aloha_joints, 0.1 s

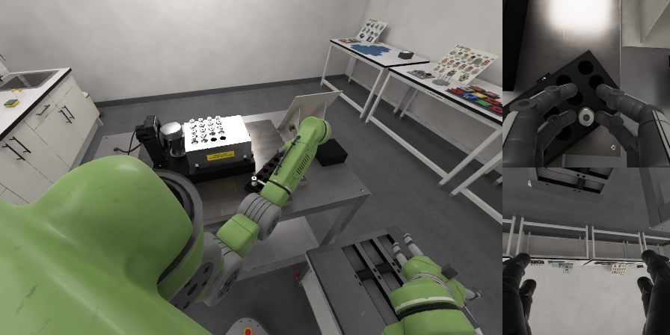R joints -21 -23 37 126 115 111 77, 500 -170 1177, 79 -22 -57, 28 96 0, 126, tips 18 -74 147, 18 74 147, -18 74 147, -18 -74 147. L joints 5 18 49 50 115 120 -85, 654 346 1114, 26 42 -87, 85 -53 0, 22, tips 18 19 147, 18 -19 147, -18 -20 146, -18 19 146. Torso joints 836. Base. Head 42 46. Camera 93 54 1684, 52 46 -72, 67 -74 0
[0.082, 0.306, 0.854, 0.881, 2.008, 2.101, -1.481, 0.17, 0.018, 0.019, 0.147, 0.018, -0.019, 0.147, -0.018, -0.020, 0.146, -0.018, 0.019, 0.146, -0.365, -0.401, 0.649, 2.192, 2.003, 1.931, 1.345, 1.00, 0.018, -0.074, 0.147, 0.018, 0.074, 0.147, -0.018, 0.074, 0.147, -0.018, -0.074, 0.147, 0.836, 0.000, 0.000, 0.000, 0.732, 0.803]

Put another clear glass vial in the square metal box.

[0.082, 0.306, 0.854, 0.881, 2.008, 2.101, -1.480, 0.12, 0.018, 0.015, 0.147, 0.018, -0.015, 0.147, -0.018, -0.016, 0.146, -0.018, 0.015, 0.146, -0.365, -0.401, 0.649, 2.192, 2.003, 1.931, 1.345, 1.00, 0.018, -0.074, 0.147, 0.018, 0.074, 0.147, -0.018, 0.074, 0.147, -0.018, -0.074, 0.147, 0.836, 0.000, 0.000, 0.000, 0.732, 0.803]
